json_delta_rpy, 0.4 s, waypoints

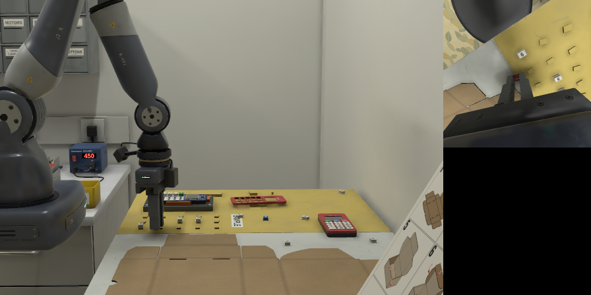R 339 14 24, 1 0 -100, 21 98 0, 13. Base. Camera 467 -1240 393, 1 99 -17, 100 -1 -1

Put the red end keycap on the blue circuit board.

{"arm": {"position": {"x": 17.8, "y": 89.2, "z": 34.8}, "rotation": {"roll": 0.3, "pitch": 0.3, "yaw": 6.0}, "grip": 0.09}, "base": {"forward": 0.2, "left": 0.1, "turn_left": 0.0}}
